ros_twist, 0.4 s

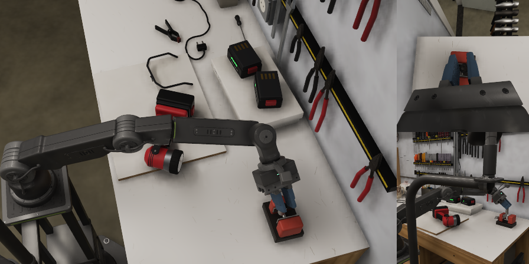R 632 -300 138, 14 -75 -65, -98 -18 0, 17. Camera 291 -724 1187, 15 54 -83, 97 -26 0

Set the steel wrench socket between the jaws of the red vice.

twist: {linear: {x: 0.000, y: 0.000, z: -0.052}, angular: {x: 0.00, y: 0.00, z: 0.00}}
gripper: {position: 0.012}
